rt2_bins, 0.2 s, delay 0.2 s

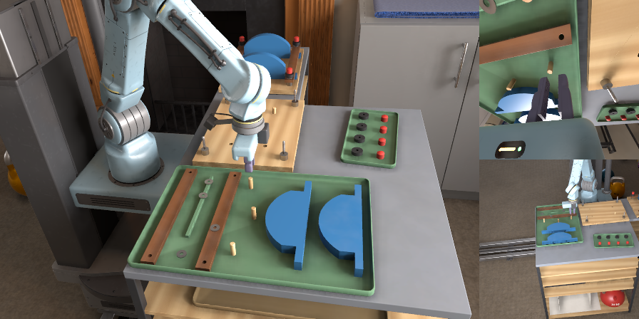R 453 -176 69, 0 0 -100, -1 100 0, 16. Base. Camera 638 -971 654, -21 79 -58, 98 21 -6

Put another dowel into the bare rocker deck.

0 128 128 127 128 128 128 200 128 128 128
